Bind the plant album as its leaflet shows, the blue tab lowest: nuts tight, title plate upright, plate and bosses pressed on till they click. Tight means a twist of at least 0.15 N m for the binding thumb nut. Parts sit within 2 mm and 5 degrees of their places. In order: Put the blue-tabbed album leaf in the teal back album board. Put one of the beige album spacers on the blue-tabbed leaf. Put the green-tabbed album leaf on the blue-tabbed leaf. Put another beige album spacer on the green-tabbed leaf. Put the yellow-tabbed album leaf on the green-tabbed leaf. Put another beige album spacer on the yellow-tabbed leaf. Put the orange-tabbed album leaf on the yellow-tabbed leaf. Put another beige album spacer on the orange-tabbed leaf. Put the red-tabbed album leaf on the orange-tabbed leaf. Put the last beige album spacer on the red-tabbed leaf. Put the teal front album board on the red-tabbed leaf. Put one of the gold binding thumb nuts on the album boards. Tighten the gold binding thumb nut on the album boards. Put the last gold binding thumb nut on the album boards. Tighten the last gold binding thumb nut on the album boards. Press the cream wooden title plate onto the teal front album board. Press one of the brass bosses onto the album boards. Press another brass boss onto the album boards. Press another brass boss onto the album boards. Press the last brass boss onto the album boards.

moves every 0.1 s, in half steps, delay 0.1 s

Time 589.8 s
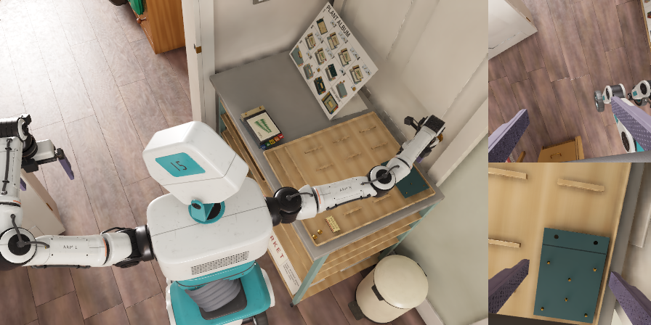C559 R673857469500600500591500542125e620795416 L364795409500600500595500530128e378741337

hold
R502516500
R502530498
R501534496
R500530498
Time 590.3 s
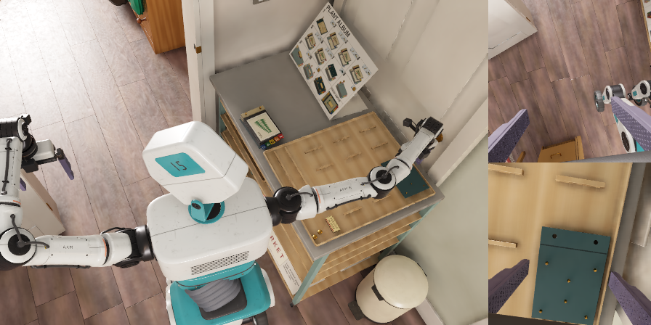C559 R673861468500600500591500542125e620795415 L364795409500600500595500530128e378741337

R500524500
R500518502
R500510502
R500506500
hold
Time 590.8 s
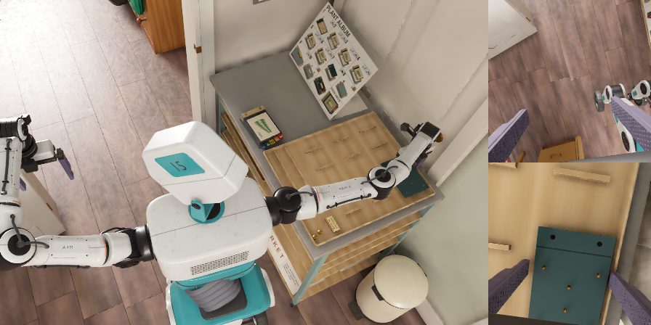C559 R673866468501600500591499542124e620795415 L364795409500600500595500530128e378741337

hold
hold
R500504500498500502481
hold
hold
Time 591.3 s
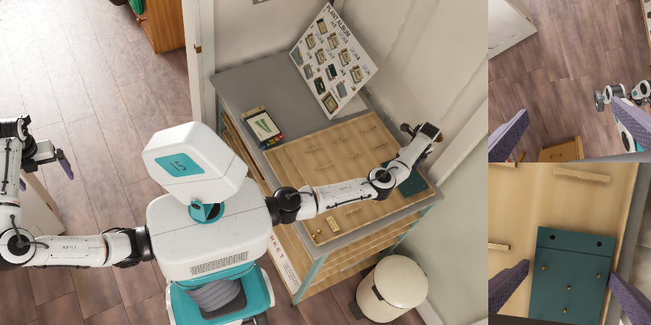C559 R673866468501600500591499542122e620795415 L364795409500600500595500530128e378741337

hold
hold
hold
R496482501
R488460502
R460448514
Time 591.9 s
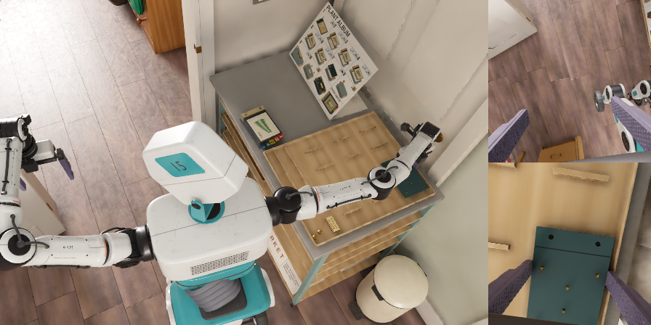C559 R673863468500600500591500542115e620795414 L364794409500600500595500530128e378741337

R429450525
R410468532500498500500
R401490538e505506479
R395500538500498502500e503506493
R395500538e501502504
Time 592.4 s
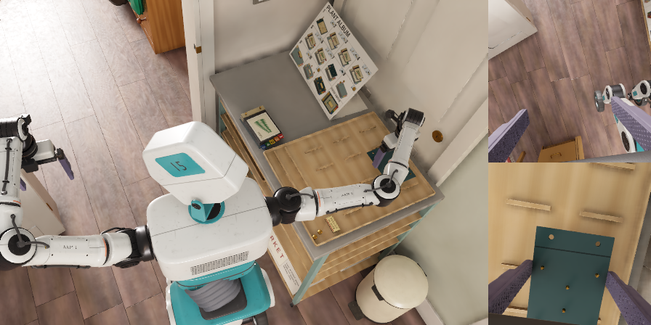C559 R651855476501600500590499543115e622795407 L364795409500600500595500530128e378742337

R395500538501498504500e500500512
R395500538e497500521
R395500540500498502500e496498529
R395500538e491498536
R395500538500498502500
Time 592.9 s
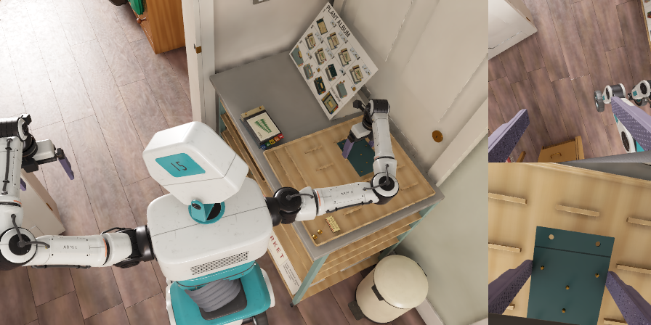C559 R623855487500600500590499544115e620795413 L364794409500600500595500530128e378741337

R397500538500496502500
R397500540
R397500538498498500500
R395500538
R397500540500498500500e469494561
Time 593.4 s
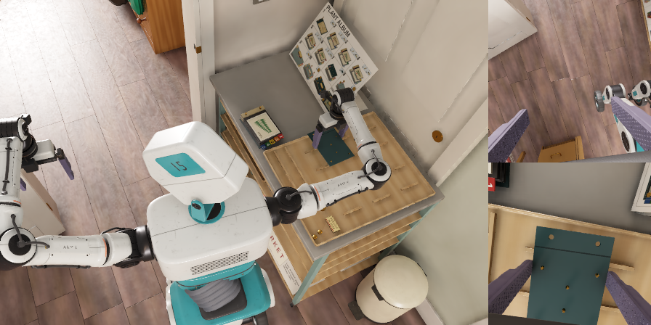C559 R594855498500600499589500546115e615795428 L364795409500600500595500530128e378741337

R397500538e465490562 Le498496498
R397500538502498502500
R397498538
R397498538500498500500
R397500540500498500500
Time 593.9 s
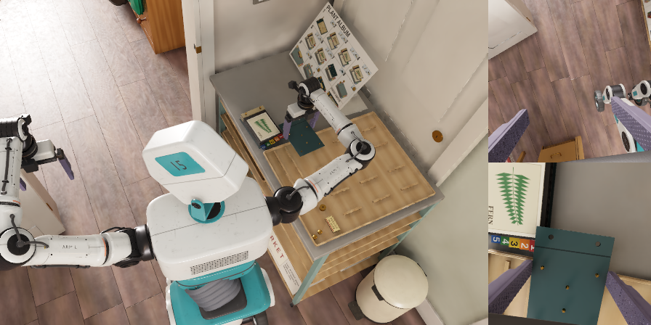C559 R565855508500600500588500547115e602794446 L364795409500600500595500530128e378741336

R397500540e434492561 Le500502500
R401500538502498502500
R408498534502496502500
R429500527
R452500517
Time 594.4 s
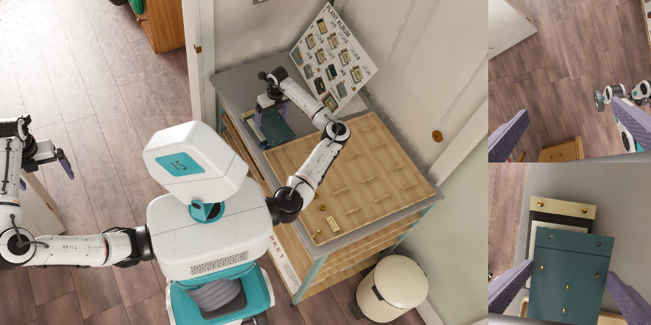C559 R538855518500600500587500549115e584792461 L364795409500600500595500530128e378741337

R477500508
R494498503500500500500
hold
R500500500
R498500500
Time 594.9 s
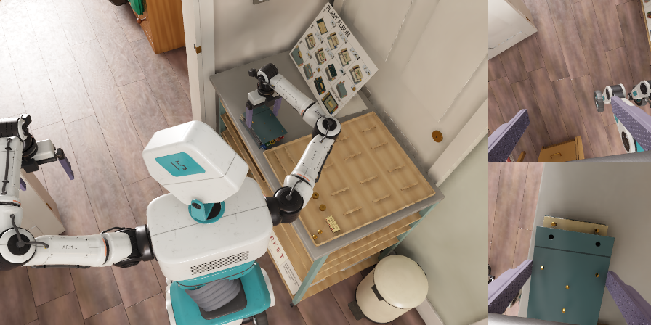C559 R534855520500600500587500549115e582792462 L364795409500600500595500530128e378741337

R493500509
R489500518
R489502518
R492504513
R497508509
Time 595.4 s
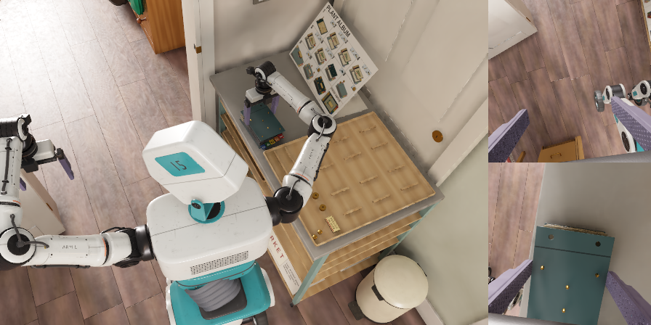C559 R531855523500600500587500549115e578793464 L364795409500600500595500530128e378741337

R500512502
R500520500
R500526500
R500518500
hold
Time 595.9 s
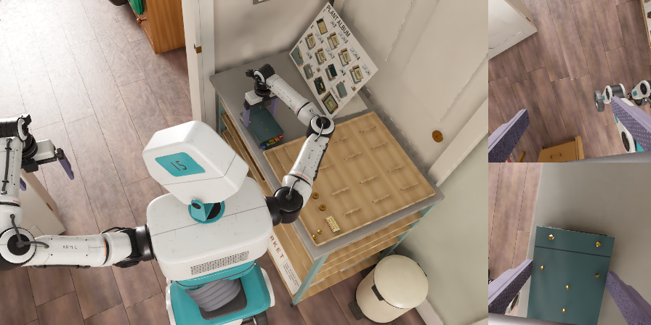C559 R531860524500600500587500549115e577795465 L364795409500600500595500530128e378741337

hold
R500502500500500500511
hold
hold
hold
hold
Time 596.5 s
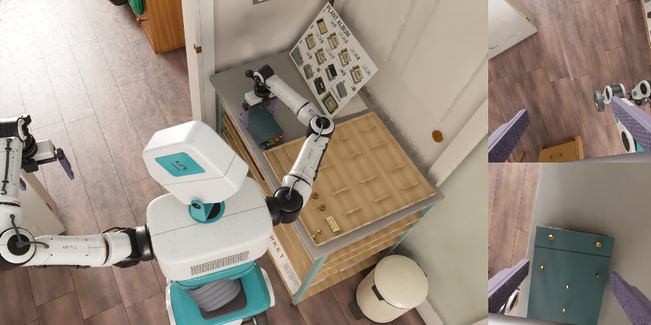C559 R531861524500600500587500549126e577795465 L364795409500600500595500530128e378741337

hold
R510512484
R519526467
R526534456
R525536454
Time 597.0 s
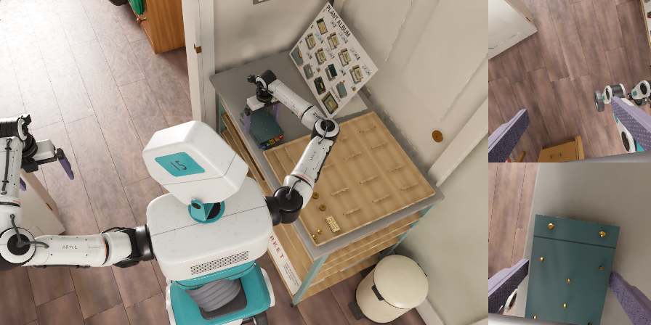C559 R535865518500600500587499549126e584797461 L364794409500600500595500530128e378741337

R521528462
R513516478
R504508489
hold
hold
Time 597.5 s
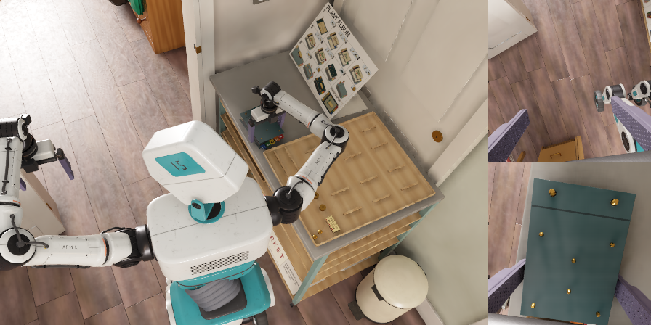C559 R538870512500600500587500549126e590798457 L364795409500600500595500530128e378741337

R500500502500500500482
hold
hold
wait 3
R500500500500500500511
hold
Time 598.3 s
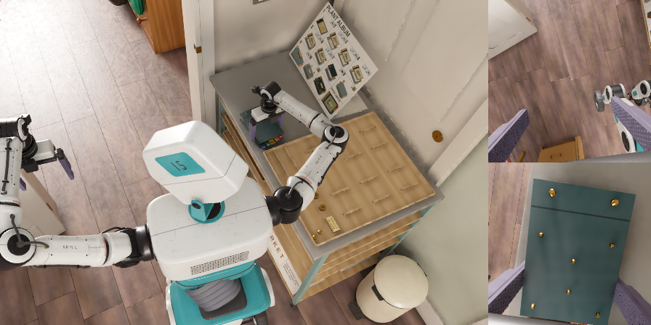C559 R538870512500600500587500549115e589798458 L364795409500600500595500530128e378741337

hold
hold
R500496500
R500480500
R500462500
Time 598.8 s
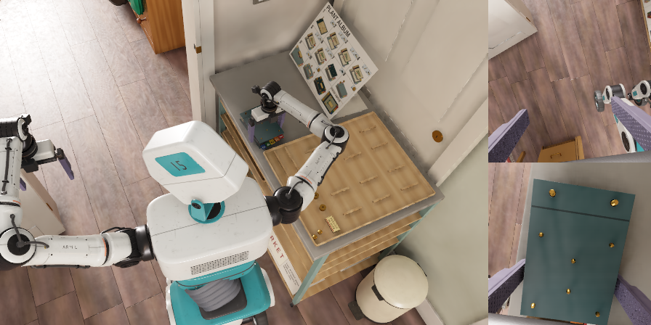C559 R538868512500600500587500549126e590798458 L364795409500600500595500530128e378741337

R500448500
R500446500
R500466500
R500488500
hold
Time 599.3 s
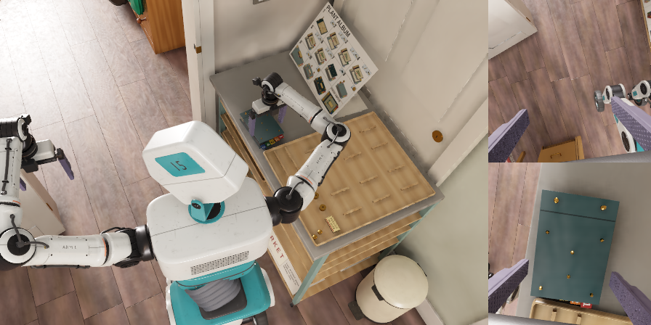C559 R538858512500600500587500549126e590794458 L364795409500600500595500530128e378741337

hold
R508494487500498500500
R519486469500494500500
R536486446500488500500
R547492426498482500500
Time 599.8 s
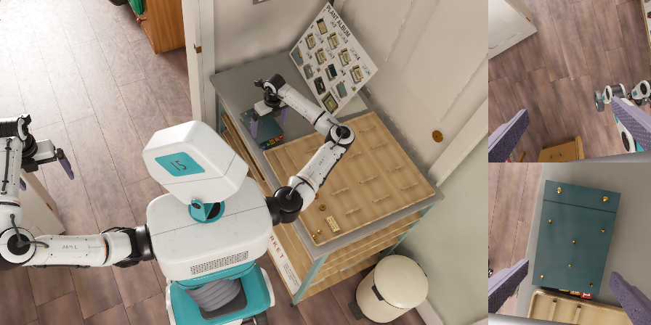C559 R542855506500600501584499554126e596794453 L364795409500600500595500530128e378741337

R554496415498480500500
R557500412498480500460
R557502410498480500460
R557502410498480500460
R557500410498480500500
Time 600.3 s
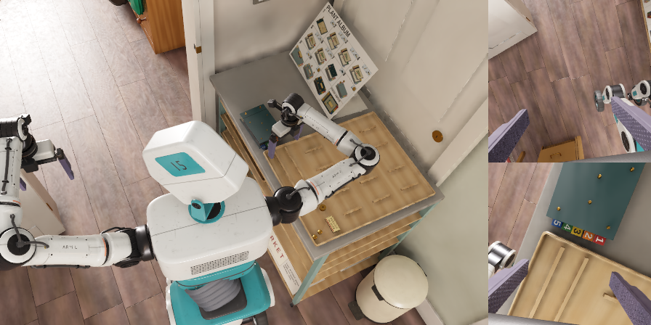C559 R558855482500600501573499569105e613794431 L364795409500600500595500530128e378741337

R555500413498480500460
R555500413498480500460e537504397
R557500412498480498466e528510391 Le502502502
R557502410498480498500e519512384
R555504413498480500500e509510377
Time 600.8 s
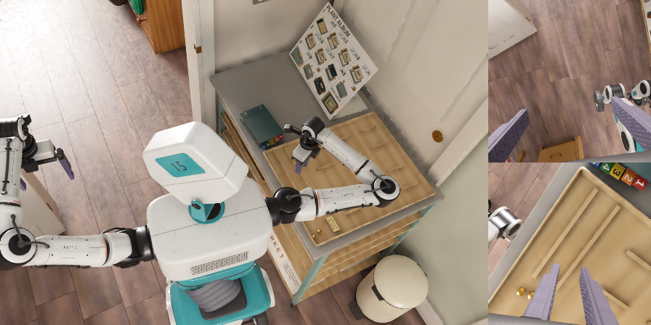C559 R573855458500600501558499581032e623796401 L364794409500600500595500530128e378741337

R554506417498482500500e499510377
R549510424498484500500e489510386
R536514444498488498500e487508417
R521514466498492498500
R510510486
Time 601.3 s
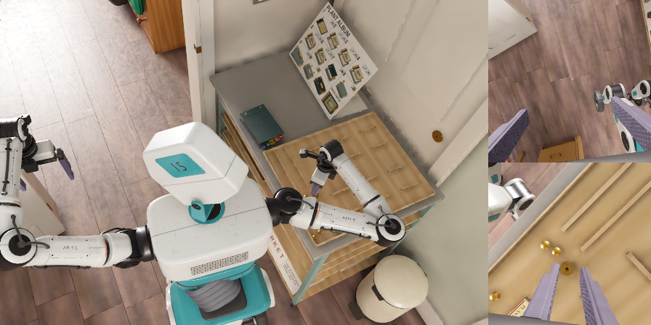C559 R584858440500600501547499588032e620798374 L364794409500600500595500530128e378742337

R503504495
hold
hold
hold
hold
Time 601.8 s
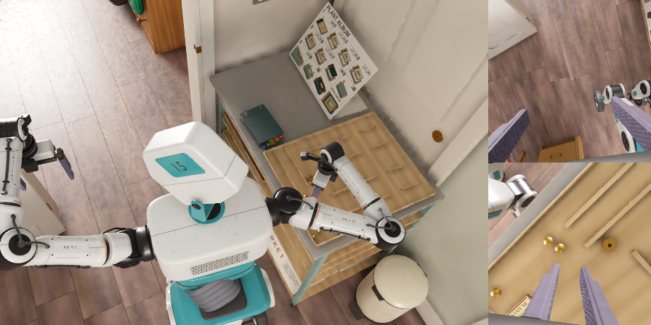C559 R585859440500600500547500589032e620798374 L364795409500600500595500530128e378742337

R500498502500498500500
R499490506500492500500
R498484514500482500500
R495486531500464500500
R493490546500450500500
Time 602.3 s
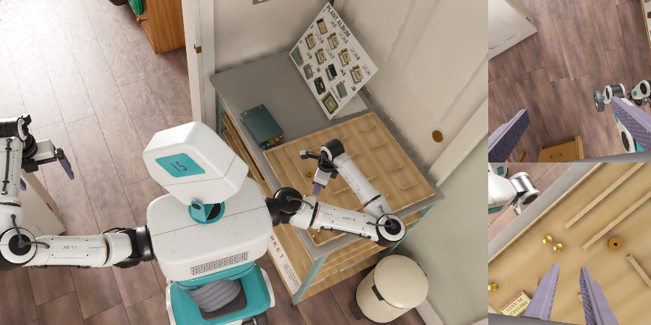C559 R584856443500600500532500595032e621797379 L364795409500600500595500530128e378742337

R492494552500442500500
R492500552500440500500e505500560
R491506548500442500500e504500554
R493510544500450500500e501498546
R494514529500464500500
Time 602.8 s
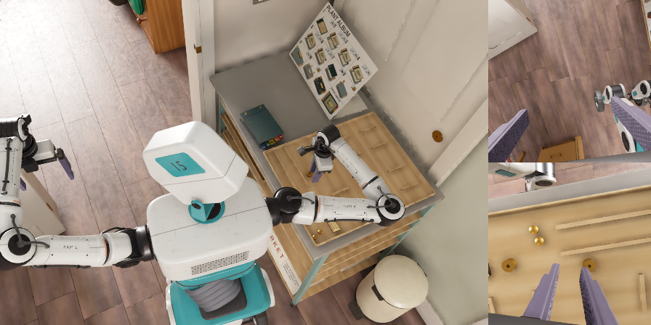C559 R582856457500600499479501598032e623796395 L364795409500600500595500530128e378741337

R497514519502480500500
R499510506502492500500
hold
R500500500
hold
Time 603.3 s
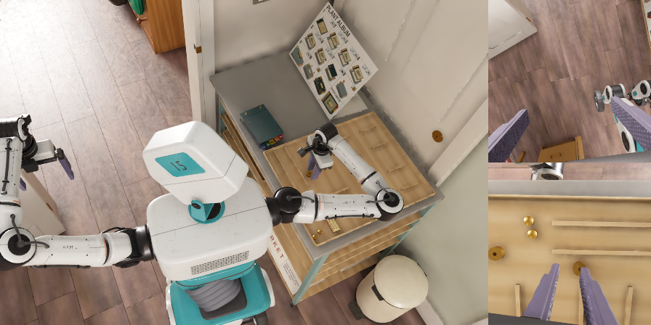C559 R581858459500600500470500595032e623796397 L364795409500600500595500530128e378741337

R500500502
R500504510
R497508519
R497514521
R497520517
R498526510
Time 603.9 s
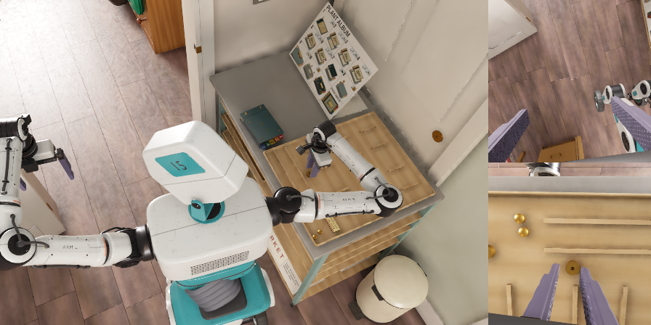C559 R581862463500600500470500596032e623796401 L364795409500600500595500530128e378741337

R499530504
R500528500
R502520500
R500510498
R500506500
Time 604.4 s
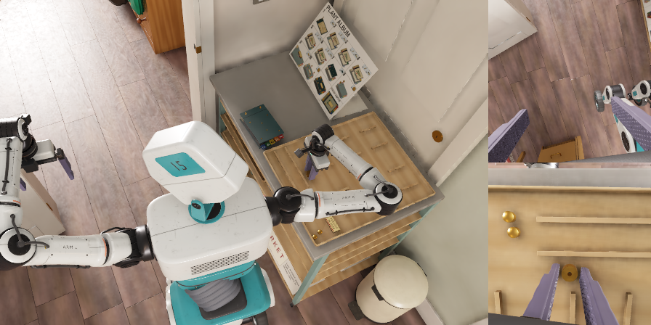C559 R581868464500600500470500596032e623795401 L364795409500600500595500530128e378741337

hold
hold
R500498500500500500481
hold
R500500500
hold
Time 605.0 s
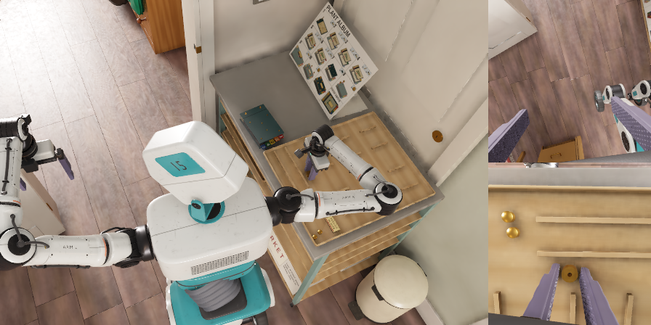C559 R581868464500600500470500596032e623795401 L364795409500600500595500530128e378741337

hold
hold
hold
hold
R500480500
R499460504
